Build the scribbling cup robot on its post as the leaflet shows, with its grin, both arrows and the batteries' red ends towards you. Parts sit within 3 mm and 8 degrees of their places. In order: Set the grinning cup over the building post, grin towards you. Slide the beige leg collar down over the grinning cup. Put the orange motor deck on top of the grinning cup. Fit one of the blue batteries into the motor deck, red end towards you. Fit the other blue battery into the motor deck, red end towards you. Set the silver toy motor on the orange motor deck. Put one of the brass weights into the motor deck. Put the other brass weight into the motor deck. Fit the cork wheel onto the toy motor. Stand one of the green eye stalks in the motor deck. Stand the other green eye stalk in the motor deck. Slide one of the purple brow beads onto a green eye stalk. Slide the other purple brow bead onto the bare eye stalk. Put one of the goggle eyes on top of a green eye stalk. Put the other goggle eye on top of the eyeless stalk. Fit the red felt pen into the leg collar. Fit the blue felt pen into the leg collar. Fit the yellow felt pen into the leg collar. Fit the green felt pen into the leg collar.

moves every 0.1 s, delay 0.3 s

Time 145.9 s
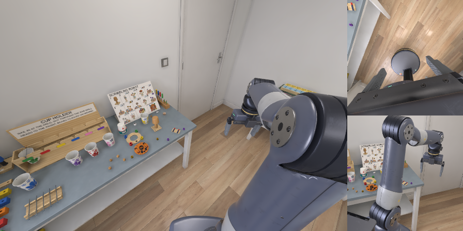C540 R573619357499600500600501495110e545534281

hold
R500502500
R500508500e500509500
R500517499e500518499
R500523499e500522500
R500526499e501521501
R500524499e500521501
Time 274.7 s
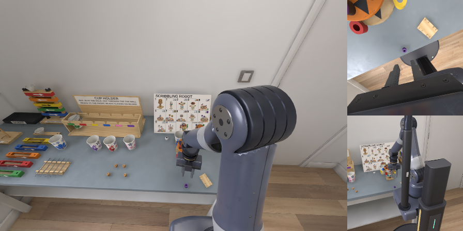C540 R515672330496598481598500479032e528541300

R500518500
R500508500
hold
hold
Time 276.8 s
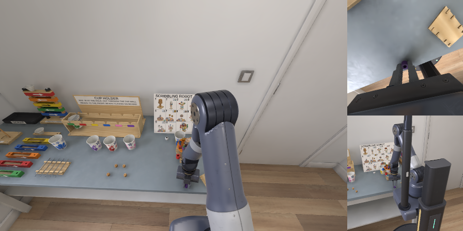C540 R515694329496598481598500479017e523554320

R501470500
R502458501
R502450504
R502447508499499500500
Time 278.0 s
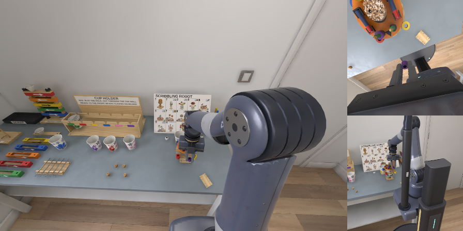C540 R518644349497598481599500488017e532537291

R505502529500496500500
R503516517500498500500
R502517508
R501509501
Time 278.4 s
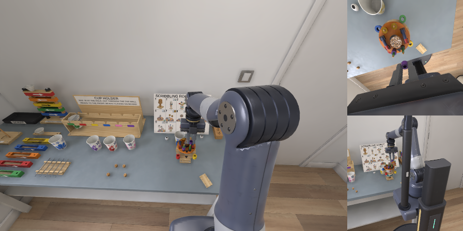C540 R520641364499598480600500495017e532541301

R501503499
R500501499
hold
hold
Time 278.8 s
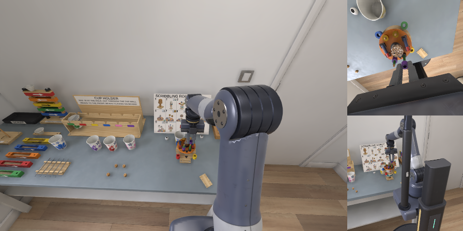C540 R521644365499598480600500495017e532543304

hold
R500500497
R500501496
R500501496
R500501497
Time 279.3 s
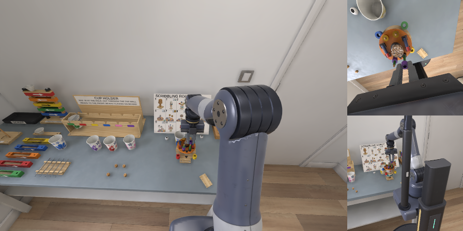C540 R520645364499598480600500495017e531543304

R500503498
R501505499
R501505500
R501505500
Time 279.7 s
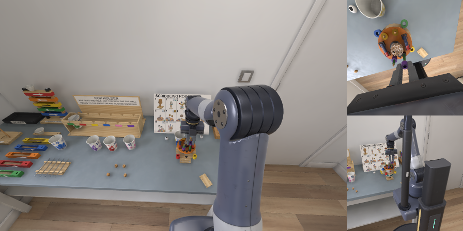C540 R520646363499598480600500495017e531543304

R500504499
R500503499
R501502499
R501503499
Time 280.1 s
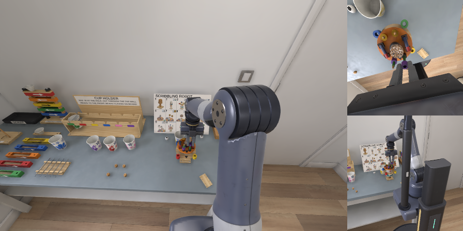C540 R520648363499598480600500495017e531543305

R500499499
R500499499
hold
hold
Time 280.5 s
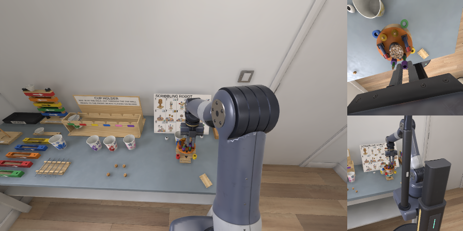C540 R520648363499598480600500495017e531543305

hold
hold
R501495500500499501500
R501491500
R501491503
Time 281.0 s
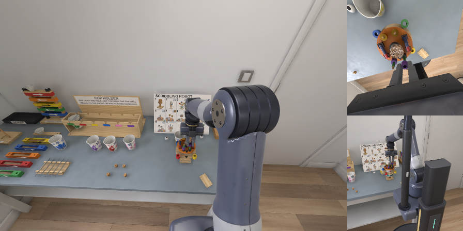C540 R520648363499598480600500495017e531543305

R501494505
R501497503
hold
hold
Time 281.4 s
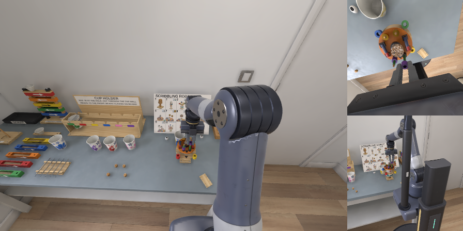C540 R520645365498598480600501496017e532543305

hold
R500499497
R500500496
R501500497
R501501498
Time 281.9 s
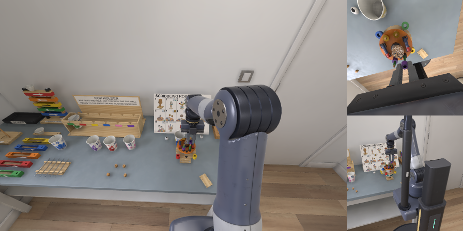C540 R520645365498598480600501496017e532543305

R501503499500500499500
R500505499
R500505499500500500500
R501504499
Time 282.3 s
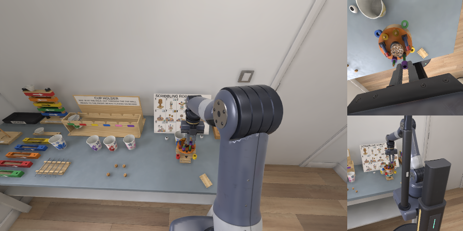C540 R520646364499598480600500496017e531543305

R501504499
R501503499
R500502499
R500503500
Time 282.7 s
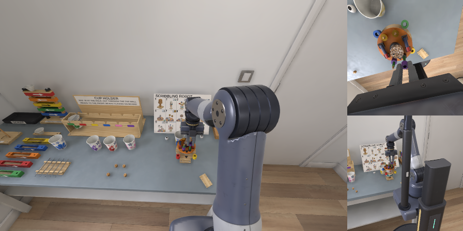C540 R520648364499598480600500496017e531543306

R501499499
R501499499
hold
hold
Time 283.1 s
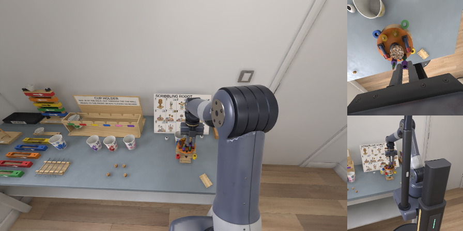C540 R520648364499598480600500496017e531543306

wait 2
R500495499
R500490500
R501490502
R501493504
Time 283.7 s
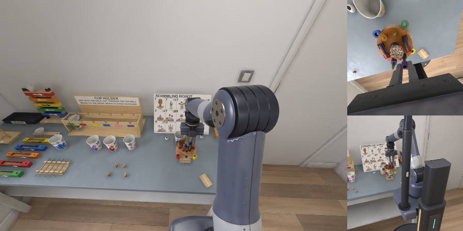C540 R520648364499598480600500496017e531543305

R501497503
R501499501
hold
hold
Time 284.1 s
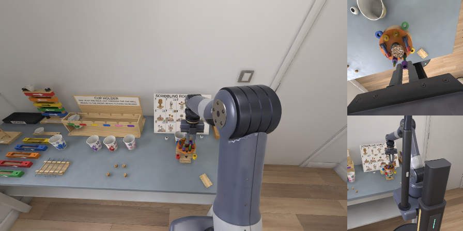C540 R520645365499598480600500496017e531543305

hold
R500500497
R500501495
R500501495
R500502496
R500503498
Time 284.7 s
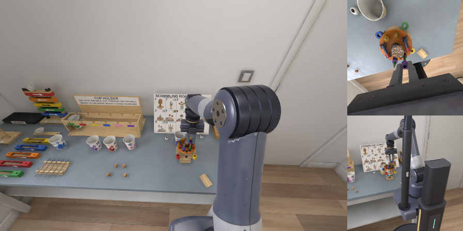C540 R520645365499598480600500496017e531543305

R501504499
R501505499
R501505499
R501504500
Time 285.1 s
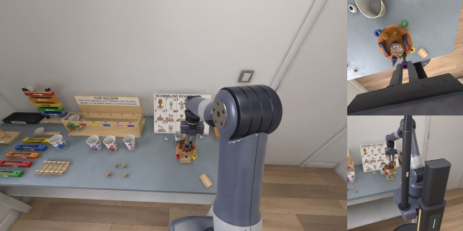C540 R520646364499598480600500496017e531543305

R501503500
R500502499
R500503499
R501499500
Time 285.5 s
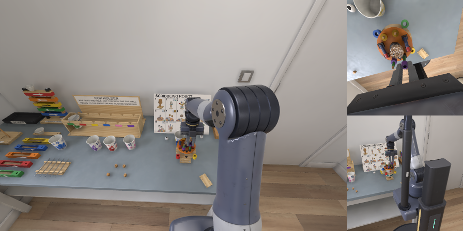C540 R520648364499598480600500496017e531543306

R501499500
hold
hold
hold
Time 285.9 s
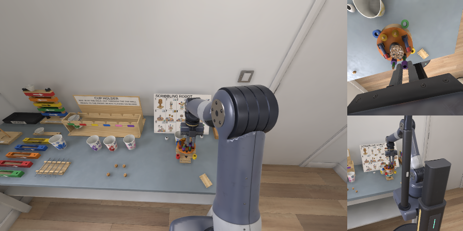C540 R520648364499598480600500496017e531543306

hold
R500495498501500501500
R500491499
R501491501
R501494504
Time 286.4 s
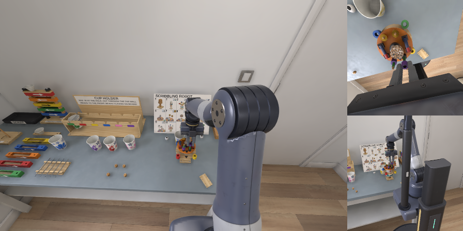C540 R520648364498598481600501496017e531543305

R501496503
hold
hold
hold
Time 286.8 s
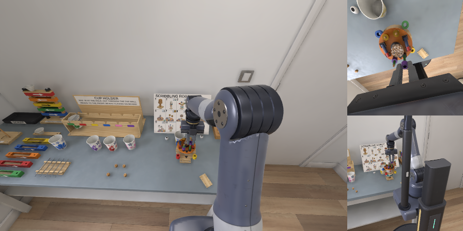C540 R520645365498598481600501496017e532543304

R500500498
R500500496
R500500496500500499500
R500501497
R500502498
R501504499
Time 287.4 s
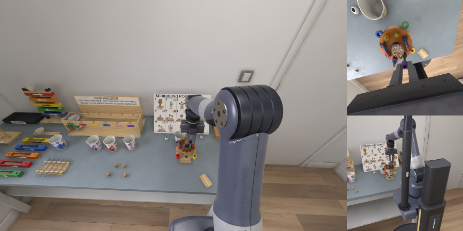C540 R520645364498598481600501496017e532542304

R501505499
R501505499
R501504499
R501503500
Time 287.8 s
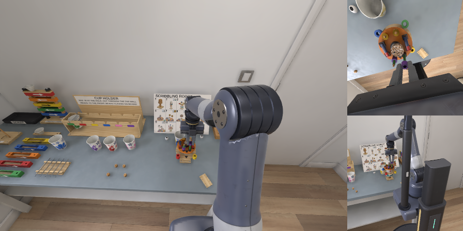C540 R520647364499598481600500496017e531543304

R500503500
R500503499
R501499499
hold
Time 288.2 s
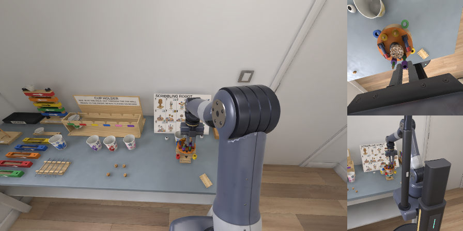C540 R520648364499598481600500496017e531543305

hold
R500500499
hold
hold
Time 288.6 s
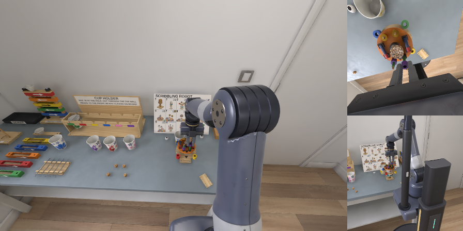C540 R520648364499598481600500496017e531543305

R501495499
R501490500
R501490503
R501493504
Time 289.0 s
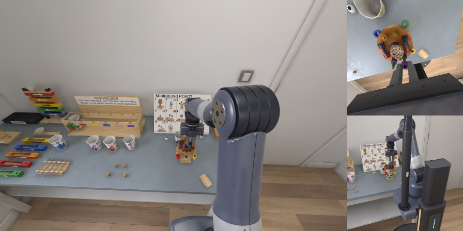C540 R520648364499598481600500496017e531543305

R501496503
hold
hold
hold
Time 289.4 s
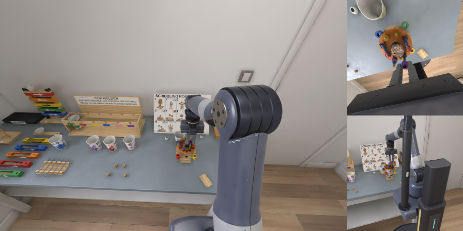C540 R520645365499598481600500496017e531543305

R500500498
R500501496
R500501495
R500501496
R500502498500500501500
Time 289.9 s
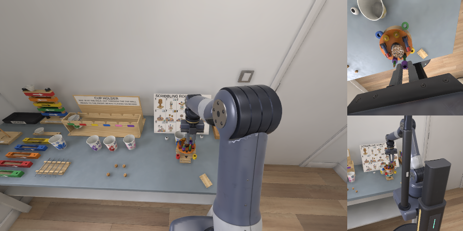C540 R520645365499598481600500496017e531543304

R501503499
R501505499
R501505499
R500505499
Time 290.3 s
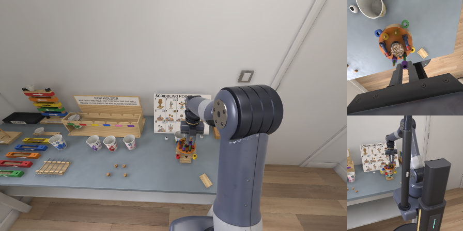C540 R520646364498598481600501496017e532543304

R500504499
R501503499
R501502499
R500499499
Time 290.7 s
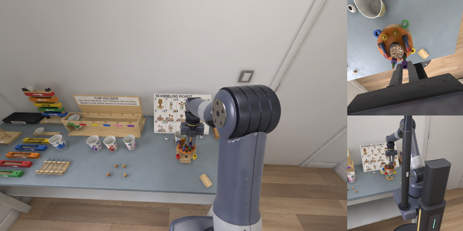C540 R520648364498598481600501496017e531543305

R500499499
hold
hold
hold
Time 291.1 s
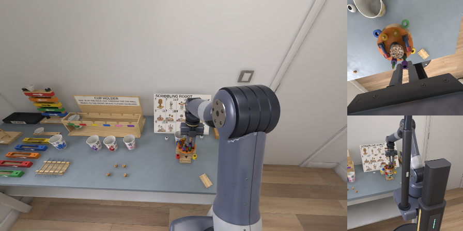C540 R520648364498598481600501496017e531543305

hold
R501495500
R501491500500500499500
R501490502
R501493504
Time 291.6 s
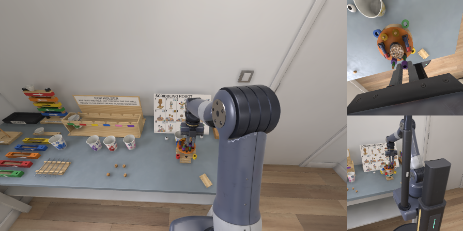C540 R520647364498598481600501496017e531543305

R501496504
hold
hold
hold
